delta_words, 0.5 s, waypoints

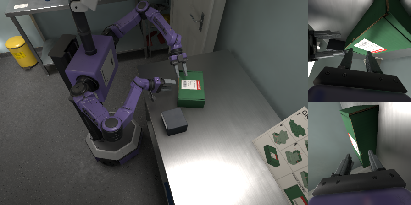R 84 903 815, 92 32 24, -34 94 4, 52. L 147 866 867, 22 71 -67, 95 0 31, 40. Base. Camera 1891, -2 80 61, 100 2 0

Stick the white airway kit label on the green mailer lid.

R left 22 up 73 near 36 tipaway 0 open 8 L left 24 up 57 away 83 open 20
